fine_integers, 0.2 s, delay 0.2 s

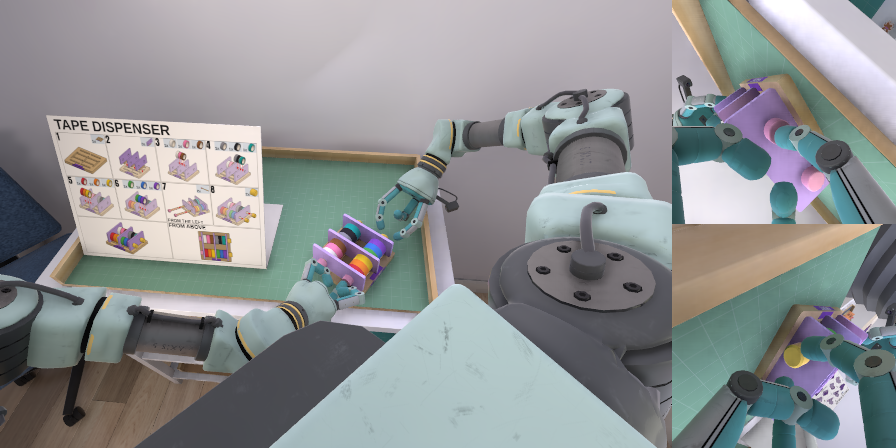R 348 -431 51, -13 77 -62, -10 61 78, 36, tips 0 29 103, 21 12 147, -22 12 147. L 311 -251 51, 19 -82 -53, -12 52 -85, 9, tips 0 0 147, 16 -10 108, -16 -10 108. Base. Head -39 51. Camera 84 -52 626, 49 -39 -78, -63 -78 0
34788,-43150,5065,2212,-27510,-13289,3562,0,2858,10266,2093,1175,14683,-2154,1239,14682,31122,-25149,5150,-2947,26461,-14573,944,0,26,14663,1628,-975,10803,-1630,-962,10809,0,0,0,-6826,8910

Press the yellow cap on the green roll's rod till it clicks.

35314,-43979,5020,2837,-26355,-14633,3577,0,2863,10279,2071,1166,14679,-2213,1298,14702,31157,-25156,5133,-2948,26464,-14572,946,0,-48,14652,1611,-970,10875,-1635,-971,10801,-2,-23,4,-6811,8909
